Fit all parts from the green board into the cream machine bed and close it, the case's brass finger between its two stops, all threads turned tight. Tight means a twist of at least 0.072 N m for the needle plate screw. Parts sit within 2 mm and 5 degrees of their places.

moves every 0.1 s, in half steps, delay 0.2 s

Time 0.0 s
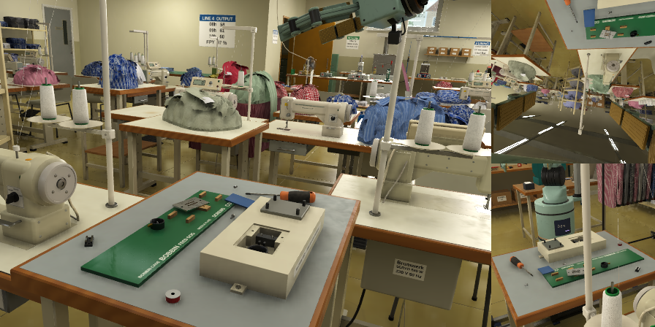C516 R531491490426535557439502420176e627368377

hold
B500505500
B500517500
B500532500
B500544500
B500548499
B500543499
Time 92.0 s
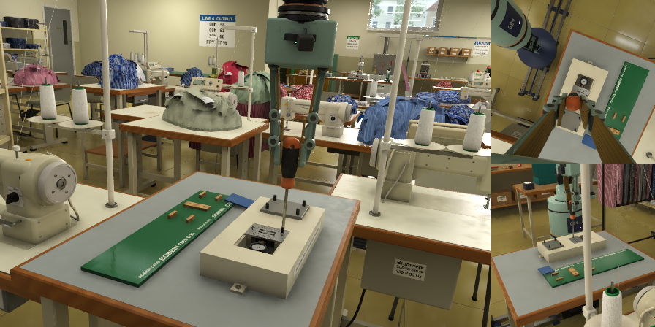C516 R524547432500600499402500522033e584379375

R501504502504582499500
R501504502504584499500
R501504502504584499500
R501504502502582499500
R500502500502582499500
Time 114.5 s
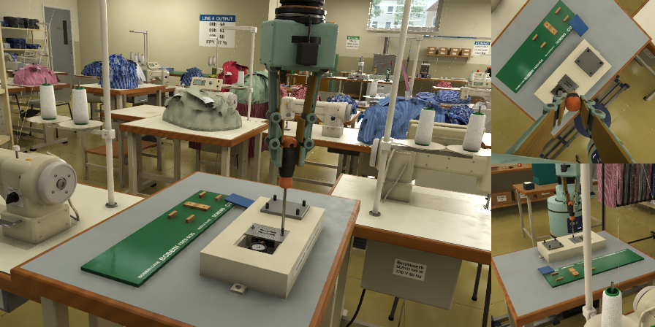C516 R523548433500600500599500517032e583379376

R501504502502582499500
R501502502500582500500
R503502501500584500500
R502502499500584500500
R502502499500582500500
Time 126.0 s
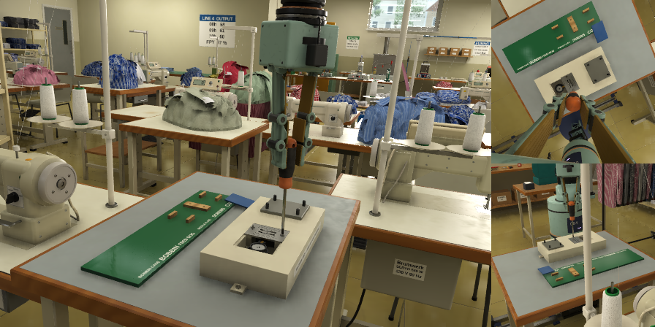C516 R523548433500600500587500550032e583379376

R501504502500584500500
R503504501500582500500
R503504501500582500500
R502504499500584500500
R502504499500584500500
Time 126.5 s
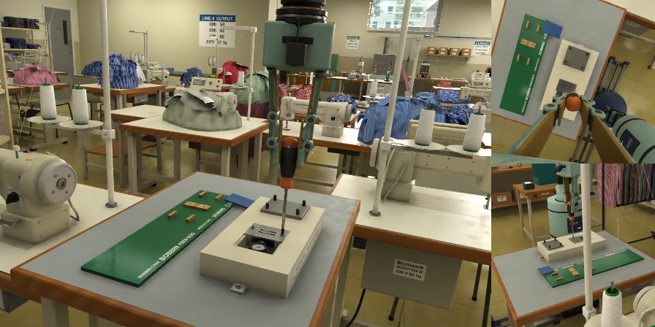C516 R524548433500600500597500476032e583379376

R502504499500582500500
R502504499500584500500
R502504499500584500500
R502504499500576500500
R500504500500546500500
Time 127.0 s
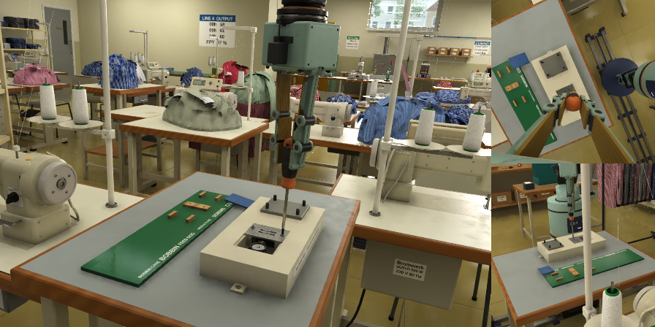C516 R524548433500600500553500415032e583379376

R500504500500518500500
hold
hold
R502504499500532500500
R502502499500560500500
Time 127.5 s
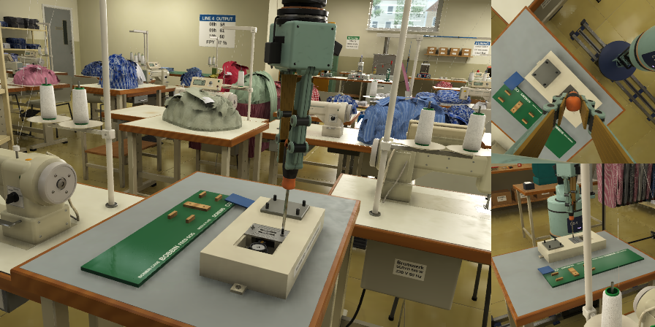C516 R524548433500600500528500404032e583379376

R502504499500572500500
R502504499500572500500
R500504500500572500500
R500504500500570500500
R500504500500546500500
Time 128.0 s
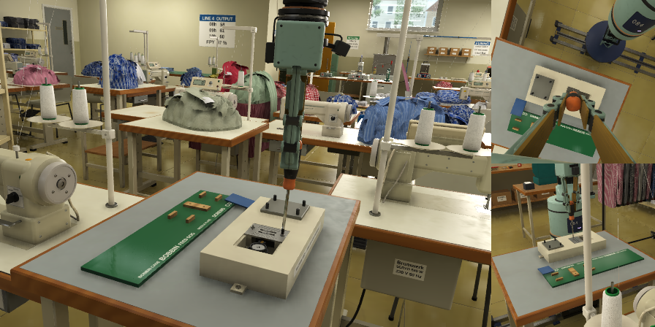C516 R524548433500600500476500403032e584379376

hold
R502504499500506500500
hold
R500502500
R500502500500496500500
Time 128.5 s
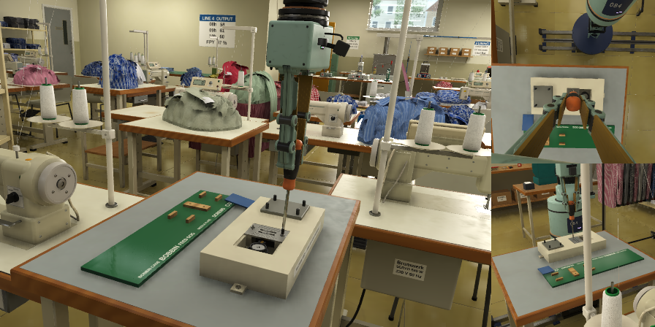C516 R524548433500600500453500412032e584379376

R500498500500488500500
R501486502500488500500
R498474501500488500500
R496474501499466498500
R494484502499440498500
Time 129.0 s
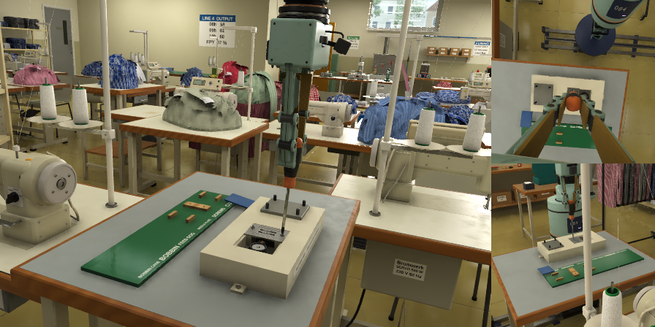C516 R524546433500600500459500409032e585378375

R491494503499424498500
R492496503498418501500
R492496503500418500500
R493496505501418502500
R491496503501416502500
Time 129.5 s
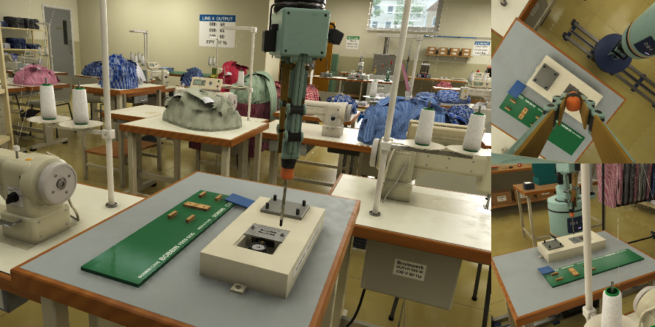C516 R523543433501600500520500402032e585378374

R491498503500418500500
R491498503500418500500
R491498503500418500500
R492498503500416500500
R491500503500416500500
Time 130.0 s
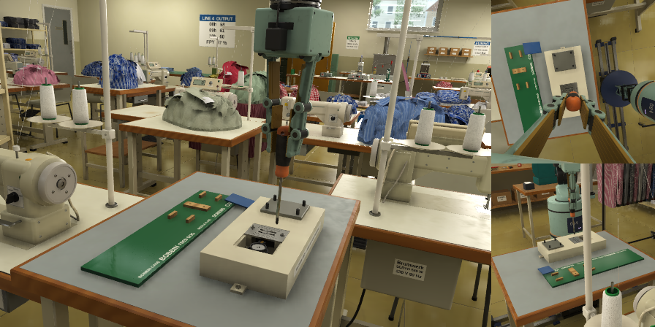C516 R520542434500600500583500444032e584378374

R492500503500418500500
R492500503500418500500
R492500503500416500500
R491500503500416500500
R491498503500418500500
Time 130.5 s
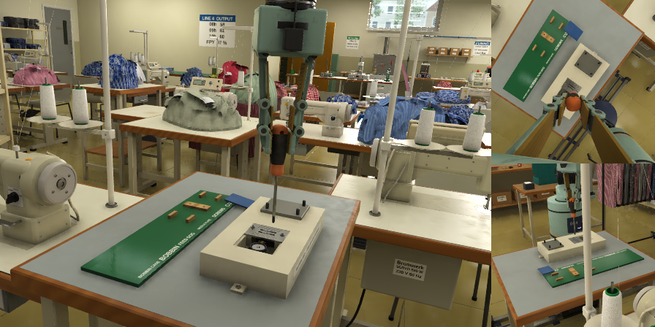C516 R518542435500600500598500519032e583379375

R492498503500418500500
R492500503500416500500
R492502503500416500500
R491500503500418500500
R491500503500418500500
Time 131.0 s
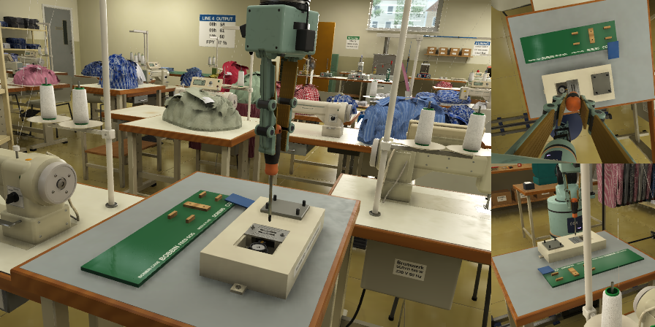C516 R516542436500600500556500583032e581380376

R492500503501418502500
R492500503501416502500
R492498503501416502500
R491500503500418500500
R491502505500418500500
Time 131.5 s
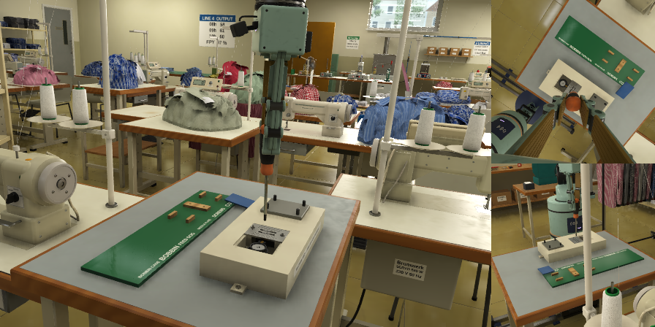C516 R514542436500600500482500598032e580380377

R491502503500418500500
R492502503500416500500
R492502503502416499500
R492502503500418500500
R491502503500420500500
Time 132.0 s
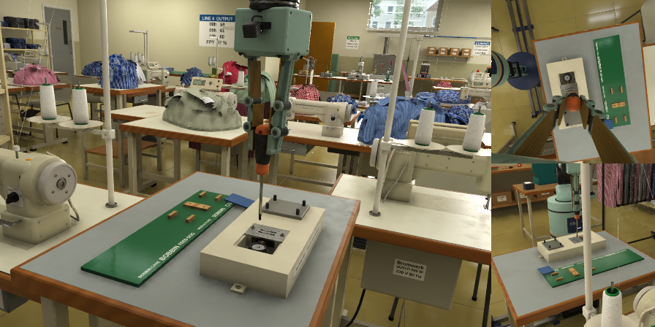C516 R511543437500600500418500557032e578381378

R491504503501422502500
R492504503501428502500
R494504502500444500500
R496506501500460500500
R498506501500478500500
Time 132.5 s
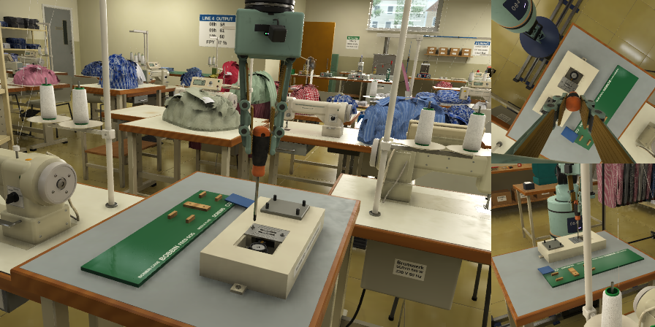C516 R509544438500600500401500490032e577382379

R500504500500490500500
hold
hold
hold
R500502500
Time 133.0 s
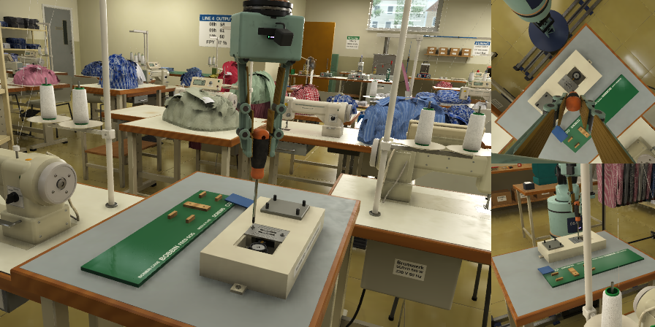C516 R509545438500600500403500475032e575383379

R500504500
R500508500
R500508500
R500508500
R502506499
hold
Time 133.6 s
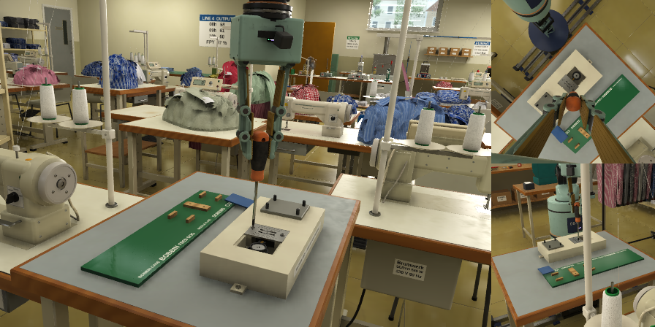C516 R509546438500600500403500475032e575383380

R502502499500504500500
R500502500500534500500
R497502499499566498500
R497502499499580498500
R497502499500582500500
